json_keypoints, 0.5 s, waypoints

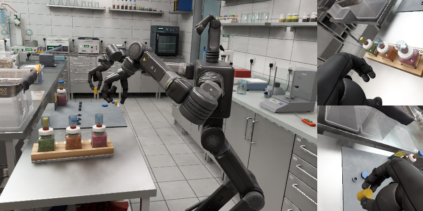R 610 -82 254, -1 0 -100, 96 -26 -1, 14, tips 15 31 125, 25 59 126, 6 62 125, -10 41 61, -22 40 56. L 404 343 302, 0 0 -100, -97 24 0, 37, tips 15 -21 125, 24 -73 125, 7 -73 125, -10 -40 66, -21 -39 59. Base. Camera 171 1424 585, 5 -96 -26, -100 -7 5
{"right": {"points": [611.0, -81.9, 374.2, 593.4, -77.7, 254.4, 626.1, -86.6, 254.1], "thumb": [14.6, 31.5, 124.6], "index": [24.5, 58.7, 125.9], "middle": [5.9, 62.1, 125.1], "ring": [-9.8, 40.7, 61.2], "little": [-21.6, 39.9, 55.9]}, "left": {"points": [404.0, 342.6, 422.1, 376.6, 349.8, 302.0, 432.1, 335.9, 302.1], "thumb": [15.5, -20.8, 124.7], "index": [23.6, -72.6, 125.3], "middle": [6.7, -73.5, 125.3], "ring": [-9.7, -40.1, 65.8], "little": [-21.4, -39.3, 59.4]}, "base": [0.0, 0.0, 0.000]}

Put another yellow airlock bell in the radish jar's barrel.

{"right": {"points": [610.3, -83.0, 374.4, 599.4, -80.4, 254.5, 619.0, -85.7, 254.3], "thumb": [15.6, 37.3, 123.4], "index": [23.6, 54.5, 124.4], "middle": [5.8, 60.9, 124.8], "ring": [-9.9, 40.9, 60.9], "little": [-21.3, 39.9, 55.9]}, "left": {"points": [403.4, 341.7, 422.4, 376.0, 349.1, 302.3, 431.6, 335.2, 302.4], "thumb": [15.5, -20.9, 124.7], "middle": [6.7, -73.3, 124.7], "ring": [-9.8, -40.0, 65.8], "little": [-20.6, -38.9, 59.3]}, "base": [-71.0, 96.9, 0.234]}
